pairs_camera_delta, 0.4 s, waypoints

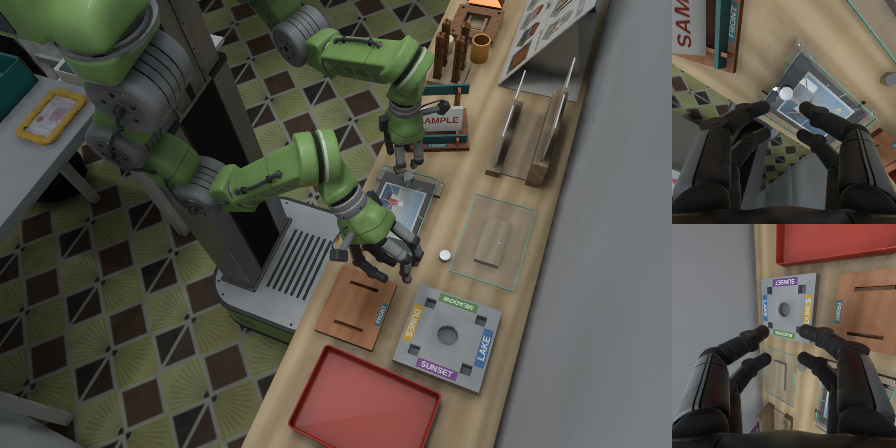R 106 75 867, 54 69 49, -71 7 70, 32, tips 19 -24 147, 18 24 146, -18 24 147, -18 -24 146. L 140 -143 1071, 8 50 86, 22 84 -50, 32, tips 18 24 147, 18 -24 147, -18 -24 147, -18 24 147. Base. Camera 986, -11 -50 -86

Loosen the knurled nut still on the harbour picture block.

R: position x=+0 y=+0 z=-1 rotation rx=-0.1 ry=-0.2 rz=+0.1 grip=-1 index index_x=+0 index_y=+0 index_z=+0 middle middle_x=+0 middle_y=+0 middle_z=+0 ring ring_x=+0 ring_y=+0 ring_z=+1 | L: position x=-1 y=+18 z=+25 rotation rx=-0.2 ry=+1.2 rz=+4.1 grip=-1 index index_x=+0 index_y=+0 index_z=+0 middle middle_x=+0 middle_y=+0 middle_z=+0 ring ring_x=+0 ring_y=+0 ring_z=+0 | base forward=+0 left=+0 turn_left=+0.0
